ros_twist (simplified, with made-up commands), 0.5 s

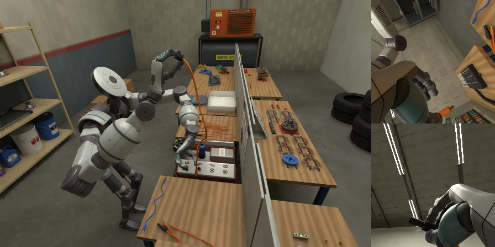R 686 -340 949, 69 68 26, -19 -18 97, 12, tips 22 42 153, 35 76 155, 10 73 154. L 719 -343 367, 58 -80 -15, 81 59 2, 37, tips 21 -30 153, 34 -87 154, 9 -88 154. Base. Camera 875 -1159 1148, -18 84 -52, 98 18 -4

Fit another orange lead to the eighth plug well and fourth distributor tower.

right_twist: {linear: {x: 0.000, y: 0.000, z: 0.000}, angular: {x: 0.00, y: 0.00, z: 0.00}}
right_gripper: {position: 0.000}
right_thumb: {thumb_x: 0.000, thumb_y: 0.000, thumb_z: 0.000}
right_index: {index_x: 0.000, index_y: 0.000, index_z: 0.000}
right_middle: {middle_x: 0.000, middle_y: 0.000, middle_z: 0.000}
left_twist: {linear: {x: 0.043, y: -0.047, z: -0.005}, angular: {x: 0.01, y: 0.00, z: -0.03}}
left_gripper: {position: 0.040}
left_thumb: {thumb_x: 0.000, thumb_y: 0.000, thumb_z: 0.000}
left_index: {index_x: 0.000, index_y: 0.000, index_z: 0.000}
left_middle: {middle_x: 0.000, middle_y: 0.000, middle_z: 0.000}
cmd_vel: {linear: {x: 0.000, y: 0.000}, angular: {z: 0.000}}
